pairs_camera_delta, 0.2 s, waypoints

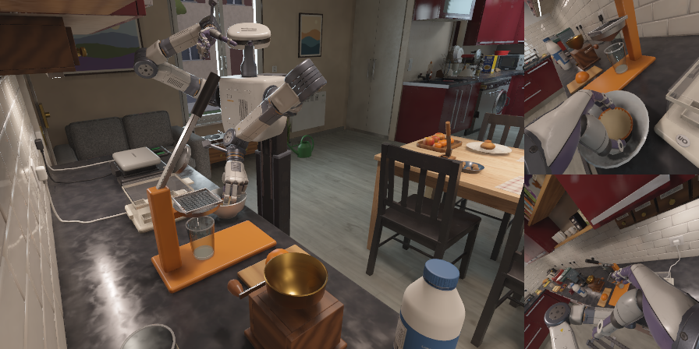R -143 -448 1044, 69 58 -44, -70 37 -61, 96, tips 15 -12 123, 21 106 124, 4 106 125, -13 107 122, -28 104 102. L -119 92 1005, -20 95 22, -25 -27 93, 60, tips 15 -10 124, 24 -86 126, 6 -84 125, -10 -42 56, -22 -42 51. Base. Camera 516, -3 -92 -39

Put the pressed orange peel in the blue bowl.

R: position x=+0 y=+0 z=+0 | L: position x=+0 y=+0 z=+0 grip=-15 thumb thumb_x=+1 thumb_y=-6 thumb_z=+0 index index_x=-1 index_y=+3 index_z=+0 middle middle_x=+0 middle_y=+3 middle_z=+0 ring ring_x=+0 ring_y=+0 ring_z=+0 little little_x=+0 little_y=+0 little_z=+0
